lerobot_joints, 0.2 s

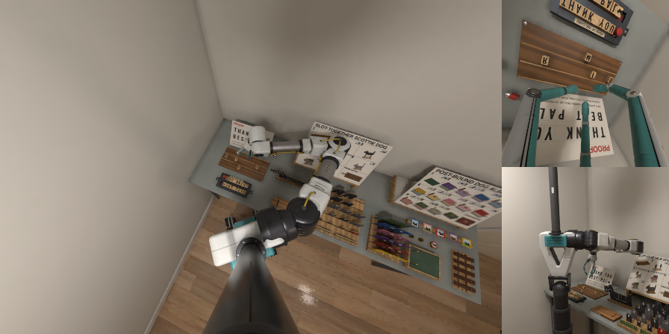R joints 68 56 -85 131 63 -74 37, 500 -131 160, 22 20 -96, 74 61 30, 36, tips 0 -24 200, 21 12 200, -21 12 199. Torso joints 485. Base. Camera 31 -25 1144, 34 -11 -93, -31 -95 0
{"j1.pos": 68.5, "j2.pos": 55.8, "j3.pos": -84.7, "j4.pos": 131.2, "j5.pos": 62.6, "j6.pos": -74.4, "j7.pos": 37.1, "grip.pos": 20, "thumb_x.pos": 0.0, "thumb_y.pos": -24.2, "thumb_z.pos": 199.6, "index_x.pos": 21.3, "index_y.pos": 12.4, "index_z.pos": 199.7, "middle_x.pos": -20.6, "middle_y.pos": 12.0, "middle_z.pos": 199.3, "t1.pos": 484.7, "forward.pos": 0.0, "left.pos": 0.0, "turn_left.pos": 0.0}

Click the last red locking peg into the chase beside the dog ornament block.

{"j1.pos": 63.4, "j2.pos": 70.2, "j3.pos": -81.9, "j4.pos": 132.1, "j5.pos": 61.8, "j6.pos": -62.3, "j7.pos": 50.9, "grip.pos": 20, "thumb_x.pos": 0.0, "thumb_y.pos": -24.1, "thumb_z.pos": 199.6, "index_x.pos": 21.3, "index_y.pos": 12.2, "index_z.pos": 199.8, "middle_x.pos": -20.7, "middle_y.pos": 12.0, "middle_z.pos": 199.2, "t1.pos": 485.1, "forward.pos": 0.0, "left.pos": 0.3, "turn_left.pos": 0.0}
